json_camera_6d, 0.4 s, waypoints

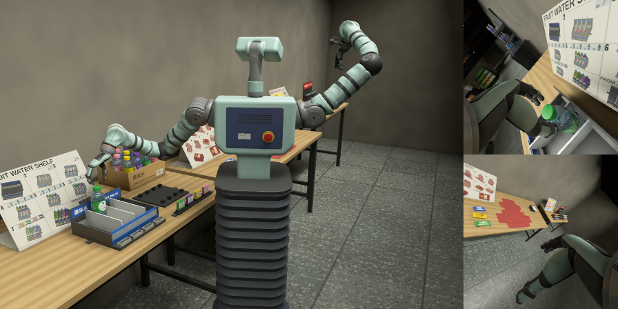R 531 -432 1870, 0 95 30, 7 -30 95, 81, tips 13 -10 103, 18 89 104, 3 90 105. L -550 105 1544, -2 96 28, 56 -22 80, 47, tips 13 -8 104, 18 -68 105, 4 -67 105. Base. Camera 759, 0 -95 -30
{"right": {"position": [0.531, -0.432, 1.870], "rotation": [-0.998, -0.023, 0.062, 0.066, -0.302, 0.951], "gripper": 0.081, "thumb": [0.013, -0.010, 0.103], "index": [0.018, 0.089, 0.104], "middle": [0.003, 0.090, 0.105]}, "left": {"position": [-0.550, 0.105, 1.544], "rotation": [-0.827, -0.178, 0.533, 0.561, -0.223, 0.797], "gripper": 0.047, "thumb": [0.013, -0.008, 0.104], "index": [0.018, -0.068, 0.105], "middle": [0.004, -0.067, 0.105]}, "base": [0.000, 0.000, 0.000]}

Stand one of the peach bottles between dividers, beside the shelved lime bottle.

{"right": {"position": [0.532, -0.432, 1.871], "rotation": [-0.998, -0.024, 0.062, 0.067, -0.301, 0.951], "gripper": 0.081, "thumb": [0.013, -0.010, 0.103], "index": [0.018, 0.089, 0.104], "middle": [0.003, 0.090, 0.105]}, "left": {"position": [-0.561, 0.049, 1.695], "rotation": [-0.499, -0.261, 0.826, 0.866, -0.135, 0.481], "gripper": 0.044, "thumb": [0.013, -0.010, 0.104], "index": [0.018, -0.068, 0.105], "middle": [0.004, -0.068, 0.105]}, "base": [0.000, 0.000, 0.000]}
